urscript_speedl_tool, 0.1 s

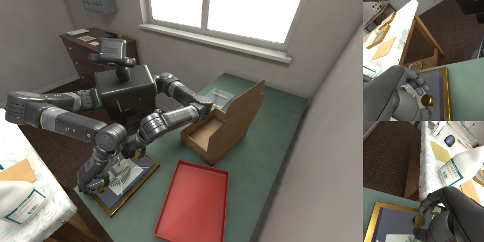R -298 569 267, 0 100 0, -86 0 -51, 27, tips 15 26 125, 24 68 125, 7 68 125, -10 40 66, -21 39 59. L -194 570 409, -1 100 0, 99 1 -17, 28, tips 15 -25 124, 24 -68 125, 6 -68 125, -10 -40 65, -21 -39 59. Base. Camera 605, -1 68 73, 100 1 0

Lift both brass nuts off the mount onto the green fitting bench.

speedl(in_tool([0.000, 0.000, 0.000, 0.00, 0.00, 0.00]), a=5) # right
rq_move(185) # right
set_thumb([0.000, 0.000, 0.000]) # right
set_index([0.000, -0.015, 0.000]) # right
set_middle([-0.005, -0.010, 0.000]) # right
set_ring([0.000, 0.000, 0.000]) # right
set_little([0.000, 0.000, 0.000]) # right
speedl(in_tool([0.000, 0.000, 0.000, 0.00, 0.00, 0.00]), a=5) # left
rq_move(182) # left
set_thumb([0.008, -0.013, -0.001]) # left
set_index([0.000, 0.009, -0.002]) # left
set_middle([0.000, 0.010, 0.000]) # left
set_ring([0.000, 0.000, 0.000]) # left
set_little([0.000, 0.000, 0.000]) # left
set_base([0.000, 0.000, 0.00])
